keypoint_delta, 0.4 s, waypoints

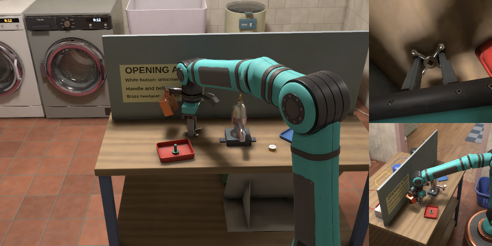R 15 782 1246, 0 100 0, -24 0 -97, 31. Camera 1646, -1 52 86, 100 2 0

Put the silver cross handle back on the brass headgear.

R533362489478499490520499508
